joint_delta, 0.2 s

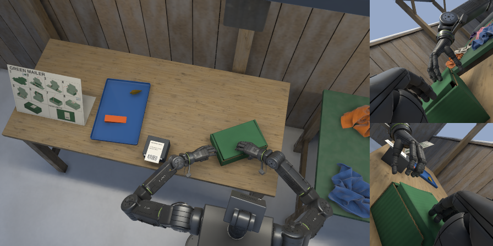R joints 43 36 -55 104 72 -41 -21, 548 -5 889, 16 36 -92, 37 84 39, 67, tips 13 -5 104, 18 77 107, 4 73 105, -11 83 102, -23 82 89. L joints 5 54 -21 116 -77 29 122, 498 151 892, 36 -50 -79, -41 68 -61, 42, tips 13 -11 104, 17 -62 105, 4 -68 106, -11 -68 103, -23 -70 92. Torso joints 709. Base. Camera -125 116 2594, 42 11 -90, 20 -98 -2

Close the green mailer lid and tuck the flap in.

R505499500504492493514501t500500500i500504499m500500501r500500500l500501499 L449534550529544501476502t500500500i500496500m500500500r500500500l500500500 B500500500
